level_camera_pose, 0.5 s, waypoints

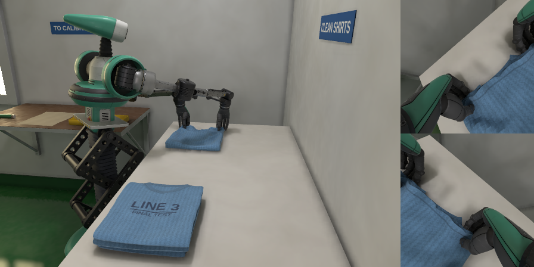R 111 569 1732, -14 89 -43, 0 43 90, 14, tips 15 32 125, 21 62 126, 4 60 125, -13 61 121, -28 63 109. L -89 569 1768, 0 90 -44, -27 -42 -86, 13, tips 15 -32 124, 21 -60 125, 4 -61 125, -13 -61 122, -28 -63 110. Base. Camera 589, 0 32 95, 100 0 0
R528642683486589457500543590014t500500500i500500500m500500500r500500500l500500500 L478642692500590456473458414013t500500500i500500500m500500500r500500500l500500500 B500500500

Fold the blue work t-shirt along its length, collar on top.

R528643681486589457500543590000t500510499i500489500m500491500r500490500l500490500 L477643690500590456473458414000t500492500i500509500m500508501r500510500l500512500
